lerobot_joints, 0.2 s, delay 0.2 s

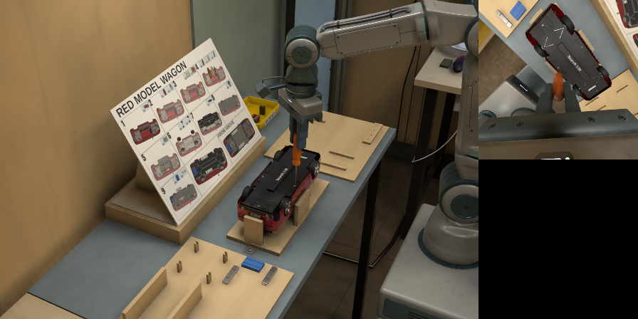R joints -12 -2 9 106 0 75 -33, 412 135 225, 1 0 -100, 81 -59 1, 17. Torso joints 369. Camera -48 1219 983, 40 -72 -57, -88 -48 -2
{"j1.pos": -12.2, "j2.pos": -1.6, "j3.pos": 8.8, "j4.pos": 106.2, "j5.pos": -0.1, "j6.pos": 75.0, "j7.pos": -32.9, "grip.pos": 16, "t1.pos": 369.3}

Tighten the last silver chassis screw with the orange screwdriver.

{"j1.pos": -12.8, "j2.pos": -1.3, "j3.pos": 8.0, "j4.pos": 105.8, "j5.pos": -0.1, "j6.pos": 75.4, "j7.pos": -81.1, "grip.pos": 0, "t1.pos": 369.3}
